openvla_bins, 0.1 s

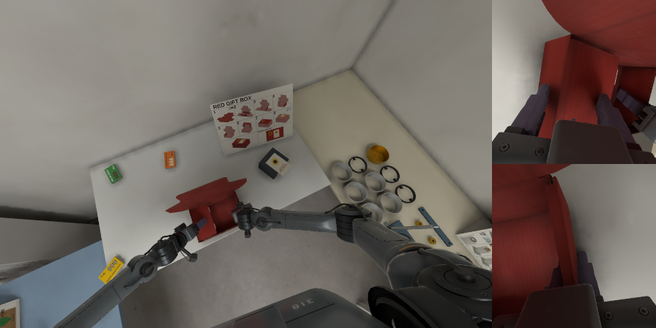R -26 222 924, -13 3 99, 92 -36 13, 13. L -218 273 837, 30 -16 94, 80 -49 -34, 66. Base. Camera 966, 0 -36 -93

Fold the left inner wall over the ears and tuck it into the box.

128 128 128 128 128 128 17 129 128 130 122 116 133 172 128 128 128
